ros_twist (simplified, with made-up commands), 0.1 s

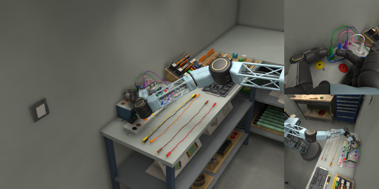R 1071 -34 120, 64 -76 -13, -76 -65 0, 19, tips 0 -21 157, 30 123 158, 0 21 159, -30 125 157. Base. Camera 141 1331 1099, 46 -71 -52, -86 -51 -7

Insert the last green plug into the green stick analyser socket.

twist: {linear: {x: 0.010, y: 0.001, z: 0.017}, angular: {x: 0.06, y: 0.36, z: 0.26}}
gripper: {position: 0.026}
thumb: {thumb_x: 0.000, thumb_y: -0.011, thumb_z: 0.003}
index: {index_x: 0.000, index_y: 0.000, index_z: 0.000}
middle: {middle_x: 0.000, middle_y: 0.000, middle_z: 0.000}
ring: {ring_x: 0.000, ring_y: 0.000, ring_z: 0.000}
cmd_vel: {linear: {x: 0.000, y: 0.000}, angular: {z: 0.00}}
